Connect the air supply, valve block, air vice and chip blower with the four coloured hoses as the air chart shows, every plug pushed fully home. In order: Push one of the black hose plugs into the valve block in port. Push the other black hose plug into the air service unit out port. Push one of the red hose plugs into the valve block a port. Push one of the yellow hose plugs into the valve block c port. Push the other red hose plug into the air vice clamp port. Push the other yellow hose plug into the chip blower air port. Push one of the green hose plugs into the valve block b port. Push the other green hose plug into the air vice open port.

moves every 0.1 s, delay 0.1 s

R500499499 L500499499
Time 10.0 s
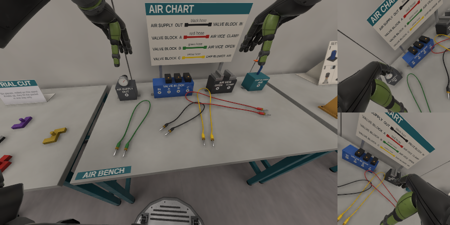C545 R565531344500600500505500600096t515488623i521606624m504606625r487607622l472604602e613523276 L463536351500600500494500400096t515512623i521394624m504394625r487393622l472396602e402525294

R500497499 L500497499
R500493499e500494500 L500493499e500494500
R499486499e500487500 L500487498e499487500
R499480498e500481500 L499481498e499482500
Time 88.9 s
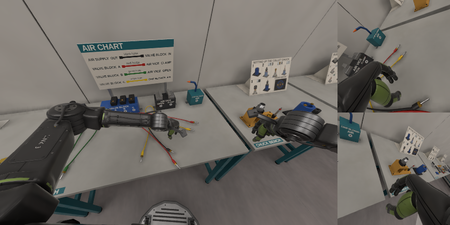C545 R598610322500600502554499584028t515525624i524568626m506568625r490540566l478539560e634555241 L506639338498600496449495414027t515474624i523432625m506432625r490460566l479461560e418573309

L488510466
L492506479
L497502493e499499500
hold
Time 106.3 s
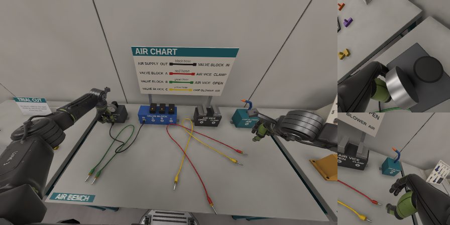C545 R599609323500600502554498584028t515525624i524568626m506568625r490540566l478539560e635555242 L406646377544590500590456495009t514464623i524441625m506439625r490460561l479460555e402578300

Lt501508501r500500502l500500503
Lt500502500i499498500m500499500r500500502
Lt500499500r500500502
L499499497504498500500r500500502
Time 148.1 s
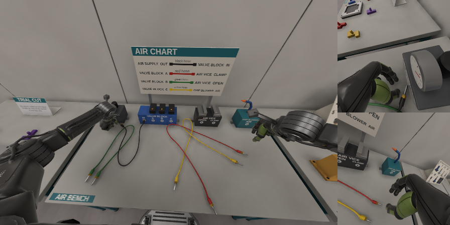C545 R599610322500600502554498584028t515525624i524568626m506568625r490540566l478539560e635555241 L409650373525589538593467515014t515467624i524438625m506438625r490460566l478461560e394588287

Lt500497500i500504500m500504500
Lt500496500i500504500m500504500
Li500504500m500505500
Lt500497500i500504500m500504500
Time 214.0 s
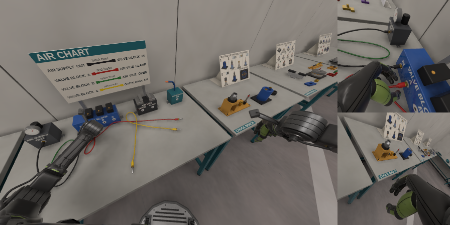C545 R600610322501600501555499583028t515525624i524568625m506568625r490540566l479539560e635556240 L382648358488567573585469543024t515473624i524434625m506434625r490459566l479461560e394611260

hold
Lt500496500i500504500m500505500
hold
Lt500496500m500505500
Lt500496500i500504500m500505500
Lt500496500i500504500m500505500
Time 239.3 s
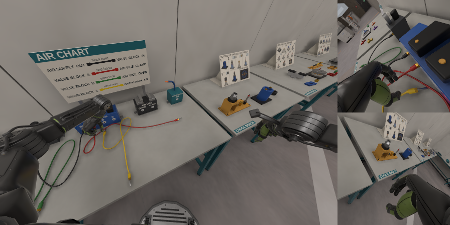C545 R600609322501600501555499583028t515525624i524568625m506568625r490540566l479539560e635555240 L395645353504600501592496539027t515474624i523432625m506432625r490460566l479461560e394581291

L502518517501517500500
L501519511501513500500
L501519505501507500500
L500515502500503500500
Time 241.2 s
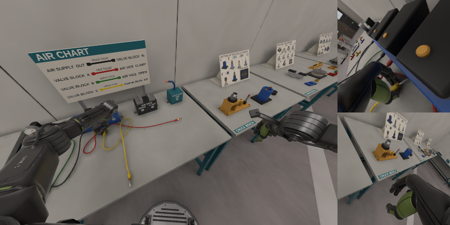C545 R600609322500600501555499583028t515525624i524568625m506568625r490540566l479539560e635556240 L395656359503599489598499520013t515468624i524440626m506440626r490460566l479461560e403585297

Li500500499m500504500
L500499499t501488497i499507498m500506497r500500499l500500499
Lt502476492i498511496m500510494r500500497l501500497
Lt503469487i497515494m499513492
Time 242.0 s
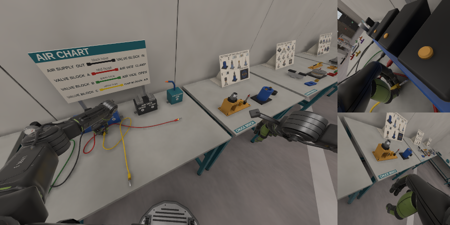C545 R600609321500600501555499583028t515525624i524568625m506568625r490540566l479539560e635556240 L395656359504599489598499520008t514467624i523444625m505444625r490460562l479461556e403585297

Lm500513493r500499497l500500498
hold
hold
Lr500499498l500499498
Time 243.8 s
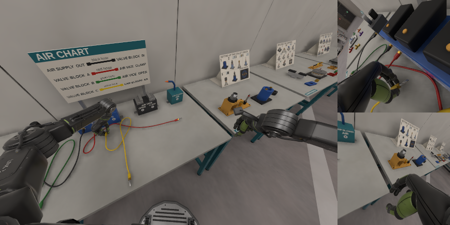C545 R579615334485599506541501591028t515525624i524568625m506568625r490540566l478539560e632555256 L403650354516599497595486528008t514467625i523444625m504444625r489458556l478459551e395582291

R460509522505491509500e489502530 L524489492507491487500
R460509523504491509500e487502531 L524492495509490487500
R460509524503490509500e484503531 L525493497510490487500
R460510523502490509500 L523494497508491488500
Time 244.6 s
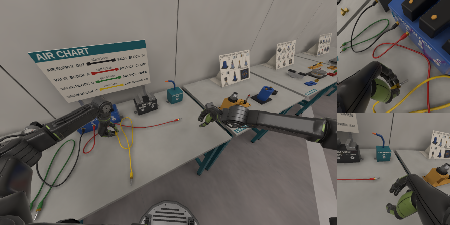C545 R542623355457590505513500599028t515525624i524568625m506568625r490540566l478539560e618560282 L419645352539590520580456541008t514467625i523444625m504444625r489458556l478459551e389583284

R461509524501491509500
R461509524501492509500e471508527
R461509524501491510500e467505528
R462509523500491510500
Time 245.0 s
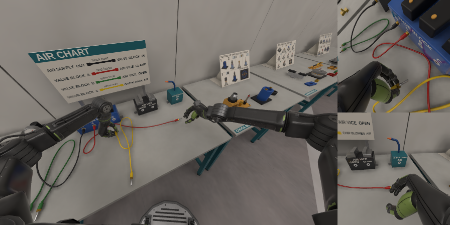C545 R523629366444583498498501600028t515525624i524568625m506568625r490540566l478539560e605564294 L419646352539590520580456541008t514467625i523444625m504444625r489458556l478459551e389583284

R465509522500492508500e463505525
R468506522501493507500e468520516
R467507523501493508500e468543509
R464509524500492509500e458554506
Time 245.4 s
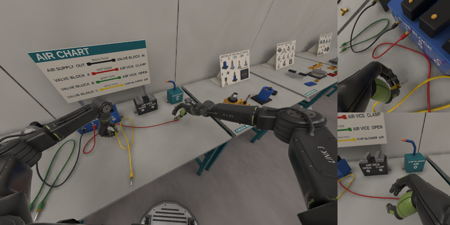C545 R507632376435575490486501599028t515525624i524568625m506568625r490540566l478539560e590573301 L419645352539590519580456541008t514467625i523444625m504444625r489458556l478459551e389583284

R472509517500494507500e461542504
R487503507500497504500
hold
Lt505470487m501513494r500499500l500499500
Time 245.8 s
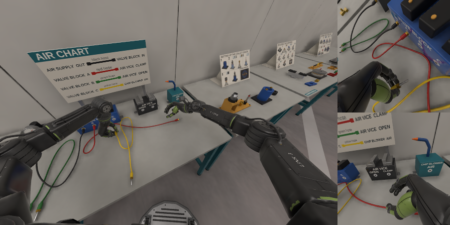C545 R499634380431571485479500598028t515525624i524568625m506568625r490540566l478539560e580584302 L419645352539590519580456541008t514467625i523444625m504444625r489458556l478459551e389583284

hold
hold
hold
R501499499 L502499500
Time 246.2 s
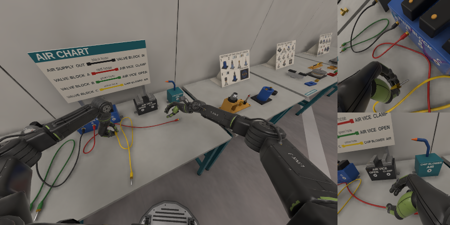C545 R499634380431571485479500598028t515525624i524568625m506568625r490540566l478539560e580584302 L419645352539590519580456541008t514467624i523444625m507443625r490457556l478458551e389583284

R502498499
hold
L501499499
hold
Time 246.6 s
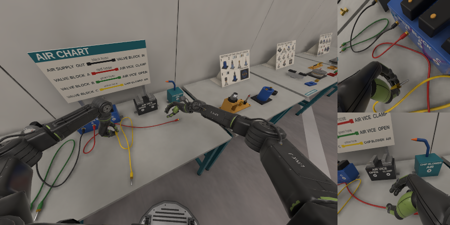C545 R499634380431571485479500598028t515525624i524568625m506568625r490540566l478539560e580584302 L419645352539590519580456541008t514467624i523444625m507443625r490457556l478458551e389583284

hold
hold
hold
hold
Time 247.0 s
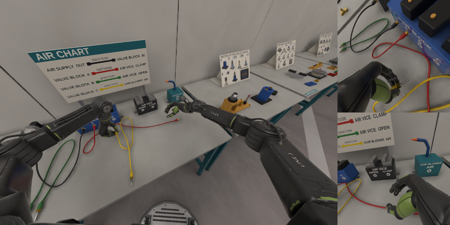C545 R499634380431571485479500598028t515525624i524568625m506568625r490540566l478539560e580584302 L419646352539590519580456541008t514467624i523444625m507443625r490457556l478458551e389583284

hold
Li498513495m498514492
hold
hold
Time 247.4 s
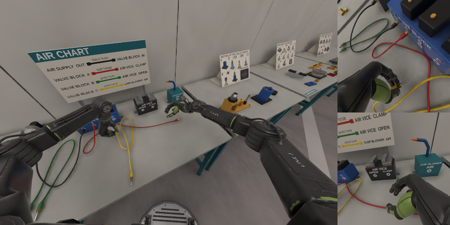C545 R499634380431571485479500598028t515525624i524568625m506568625r490540566l478539560e580584302 L419646352539590519580456541008t514467624i524444625m505444625r490457556l478458551e389583284

hold
Lt505470487m501513494
hold
hold
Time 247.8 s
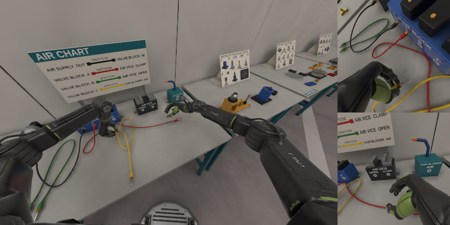C545 R499634380431571485479500598028t515525624i524568625m506568625r490540566l478539560e580584302 L419646352539590519580456541008t515467624i524444625m505443625r490457556l478458551e389583284

hold
hold
hold
hold
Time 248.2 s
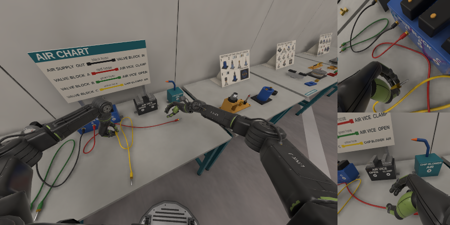C545 R499634380431571485479500598028t515525624i524568625m506568625r490540566l478539560e580584302 L419645352539590519580456541008t515467624i525444625m506443625r490457556l478458551e389583284

hold
hold
hold
hold
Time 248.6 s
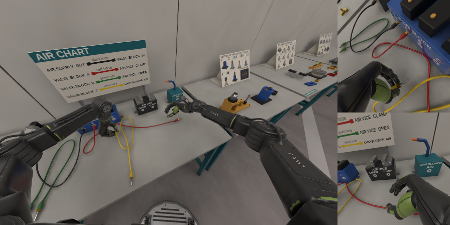C545 R499634380431571485479500598028t515525624i524568625m506568625r490540566l478539560e580584302 L419645352539590519580456541008t515467624i525444625m506443625r490457556l478458551e389583284

Lt505470487m499514492
hold
hold
hold
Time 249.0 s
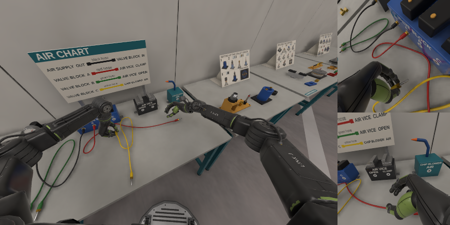C545 R499634380431571485479500598028t515525624i524568625m506568625r490540566l478539560e580584302 L419645352539590519580456541008t515467624i525444625m505444625r490457556l478458551e389583284

hold
hold
hold
hold
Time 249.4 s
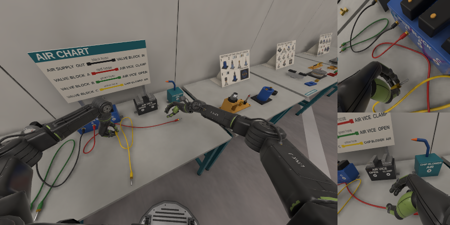C545 R499634380431571485479500598028t515525624i524568625m506568625r490540566l478539560e580584302 L419645352539590519580456541008t515467625i525444625m504444625r490457556l478458551e389583284

hold
hold
hold
Li496514494m501513494
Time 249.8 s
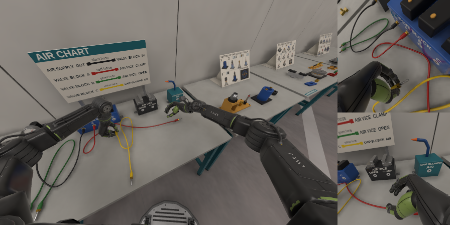C545 R499634380431571485479500598028t515525624i524568625m506568625r490540566l478539560e580584302 L419645352539590519580456541008t515467625i525444625m504444625r490457556l478458551e389583284

hold
hold
hold
hold
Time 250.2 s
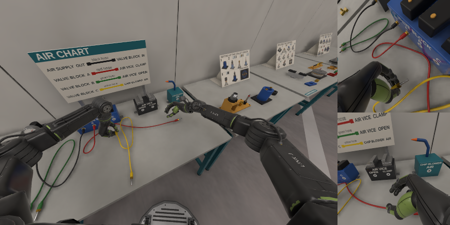C545 R499634380431571485479500598028t515525624i524568625m506568625r490540566l478539560e580584302 L419645352539590519580456541008t515467625i523444625m507444625r490457556l478458551e389583284

hold
hold
hold
hold
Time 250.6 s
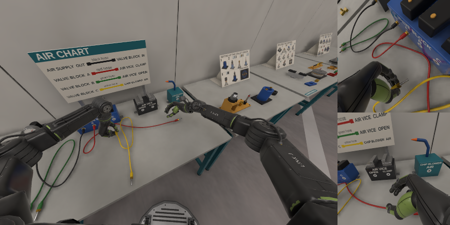C545 R499634380431571485479500598028t515525624i524568625m506568625r490540566l478539560e580584302 L419645352539590519580456541008t516467625i523444625m507444625r490457556l478458551e389583284

Lm498514492
hold
hold
hold
hold
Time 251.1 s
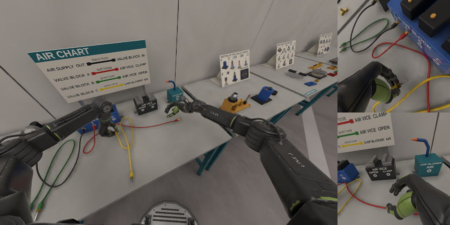C545 R499634380431571485479500598028t515525624i524568625m506568625r490540566l478539560e580584302 L419645352539590519580456541008t515467625i523443625m506444625r490457556l478458551e389583284

Lm499513493
hold
hold
hold
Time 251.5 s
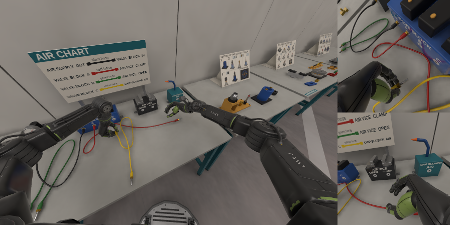C545 R499634380431571485479500598028t515525624i524568625m506568625r490540566l478539560e580584302 L419645352539590519580456541008t515467625i523443625m505444625r490457556l478458551e389583284

Lm501512494
hold
hold
hold
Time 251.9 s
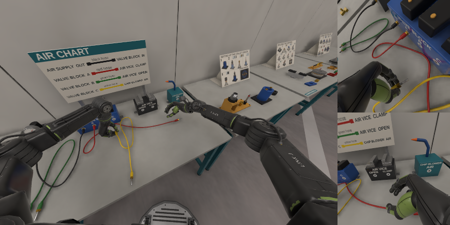C545 R499634380431571485479500598028t515525624i524568625m506568625r490540566l478539560e580584302 L419645352539590519580456541008t516467625i523443625m507444625r490457556l478458551e389583284

Lt503470487m498513493
hold
hold
hold
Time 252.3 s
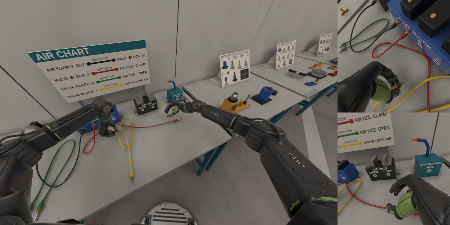C545 R499634380431571485479500598028t515525624i524568625m506568625r490540566l478539560e580584302 L419646352539590519580456541008t515467625i523443625m506444625r490457556l478458551e389583284

hold
hold
hold
hold
hold
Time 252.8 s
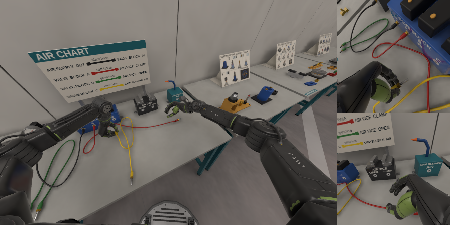C545 R499634380431571485479500598028t515525624i524568625m506568625r490540566l478539560e580584302 L419645352539590519580456541008t515467625i523443625m506444625r490457556l478458551e389583284

hold
hold
hold
hold
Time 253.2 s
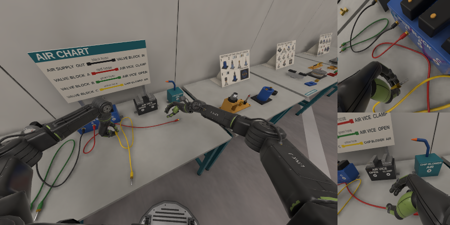C545 R499634380431571485479500598028t515525624i524568625m506568625r490540566l478539560e580584302 L419645352539590519580456541008t515467625i523443625m506444625r490457556l478458551e389583284

hold
hold
hold
hold
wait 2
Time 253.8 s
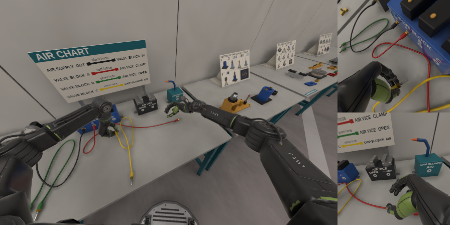C545 R499634380431571485479500598028t515525624i524568625m506568625r490540566l478539560e580584302 L419645352539590519580456541008t515467625i523443625m506444625r490457556l478458551e389583284

Lt503470488i498513495m499513494
L500499501
L493500514501500500500
L487501529502499500500
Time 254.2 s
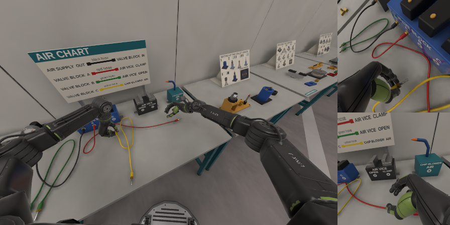C545 R499634380431571485479500598028t515525624i524568625m506568625r490540566l478539560e580584302 L419646353539590519580456540008t515466625i523443626m505444625r490457556l478458551e391584285

L486501533502499501500
R501499499 L487501529
L490500521
L493498513
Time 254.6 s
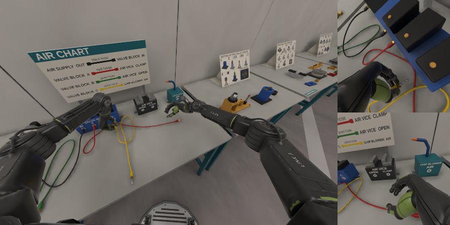C545 R499634380431571485479500598028t515525624i524568625m506568625r490540566l478539560e580584302 L412647367539590521580456540008t515466625i523443626m505444625r490457556l478458551e398583293

L496498506
hold
hold
L501498499501500500500
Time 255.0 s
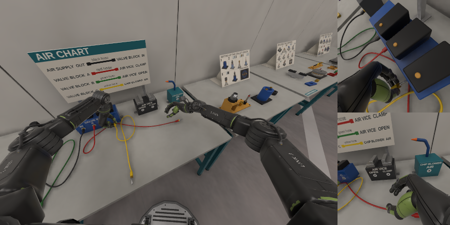C545 R499634380431571485479500598028t515525624i524568625m506568625r490540566l478539560e580584302 L411647370538590521580456540008t515466625i523443626m505444625r490457556l478458551e399583294

hold
hold
hold
hold
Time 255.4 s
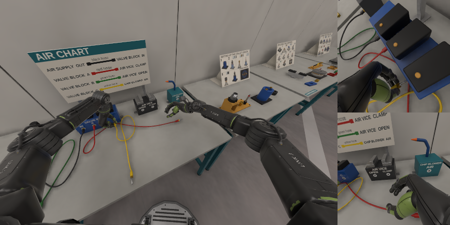C545 R499634380431571485479500598028t515525624i524568625m506568625r490540566l478539560e580584302 L411647370538590522580456540008t515466625i523443626m505444625r490457556l478458551e399583294

hold
L502498498
hold
hold
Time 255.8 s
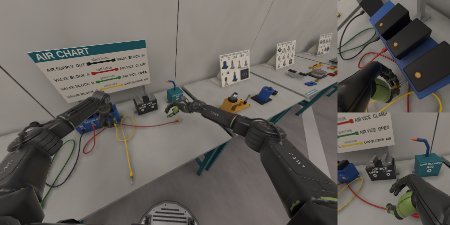C545 R499634380431571485479500598028t515525624i524568625m506568625r490540566l478539560e580584302 L411647370538590522580456540008t515466625i523443626m505444625r490457556l478458551e399583294

Lt502471487
hold
L500498499
L499497501
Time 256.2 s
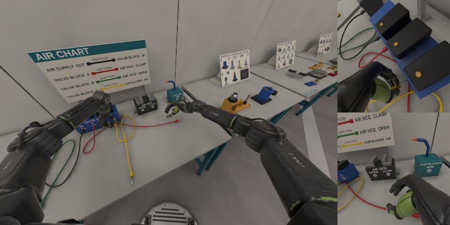C545 R499634380431571485479500598028t515525624i524568625m506568625r490540566l478539560e580584302 L411647370538590522580456540008t514466625i523443626m505443625r490457556l478458551e399583294

L498497503
L499497504
L499498504
hold
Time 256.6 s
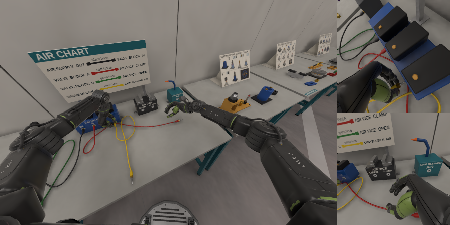C545 R499634380431571485479500598028t515525624i524568625m506568625r490540566l478539560e580584302 L410646372539590522580456540008t514466624i523443626m505443626r490457556l478458551e401583295

L500498500
hold
hold
L500498502
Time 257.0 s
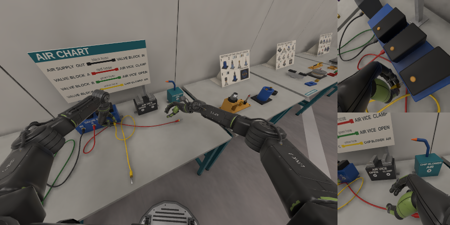C545 R499634380431571485479500598028t515525624i524568625m506568625r490540566l478539560e580584302 L410646372538590522580456540008t514466624i523443626m505443626r490457556l478458551e401583296

L498498505
L498498506t504472488
L498498505
L498498506
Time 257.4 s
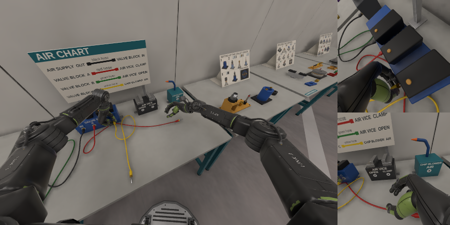C545 R499634380431571485479500598028t515525624i524568625m506568625r490540566l478539560e580584302 L409646374539590521580456540008t513466624i523443626m505443626r490457556l478458551e403582298

L498498507
hold
hold
hold
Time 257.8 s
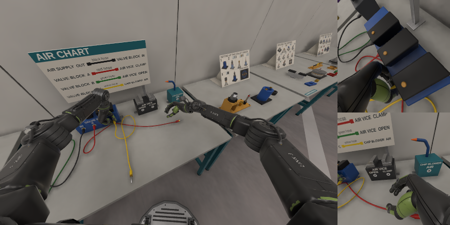C545 R499634380431571485480500598028t515525624i524568625m506568625r490540566l478539560e580584302 L408647376539590521580456540008t513466624i523443626m504443626r490457556l478458551e405582299

L501497500t504477491i499511495m501512494
L502497498t501491498i500504499m500505498
Lt500501500i500499500m500499500
L502498499501500501500t499503500i499497500m499497500
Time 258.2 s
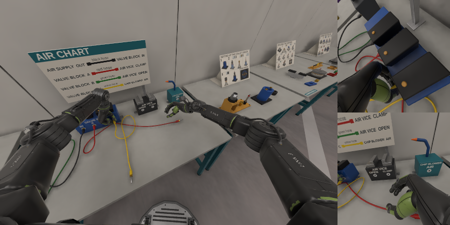C545 R499634380431571485479500598028t515525624i524568625m506568625r490540566l478539560e580584302 L408646375538590522580456540009t514467625i524442626m505442626r490457556l478458551e404582298

L502498499504500502500t499505500i499495500m499495500
L502498497507499503500t500507499i500493499m500493499r500500503l500500502
L503499494510496506500t501504500i500493499m501493499r500502506l501502505e485501487
L505500491513494509500i501497500m502496500r500501504l500501503
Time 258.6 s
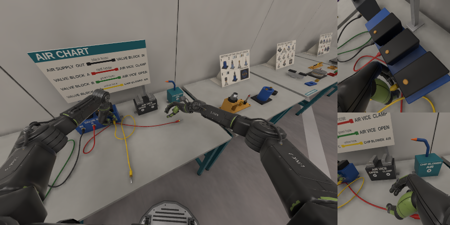C545 R499634380431571485479500598028t515525624i524568625m506568625r490540566l478539560e580584302 L408646375534589529582456538021t513472624i523436625m504436626r490457558l478458552e399583294

L506500490514493510500t501499500m502500500r500502506l501502505
L506499491513493510500l501501504
L506500491513492511500i500501500r500502503
L506501491514492511500r500500502
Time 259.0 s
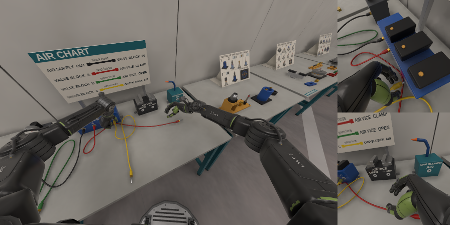C545 R499634380431571485479500598028t515525624i524568625m506568625r490540566l478539560e580584302 L410647373516585550584462539023t514472624i524434626m507434625r490459564l479461558e395585289

L507501492514493510500l500500501e503517493
L508501492513493510500r500500501e511536488
L507501492514493510500e521550483
L505501492513493510500e525548481
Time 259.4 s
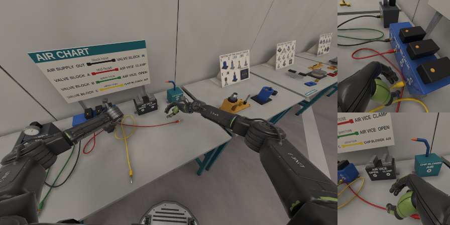C545 R499634380431571485479500598028t515525624i524568625m506568625r490540566l478539560e580584302 L412647370497574567585467540022t514472624i524434626m507435625r490460566l478461559e398599283

L502500494508495507500e518528489
Le508511498
L500499500501499500500
hold
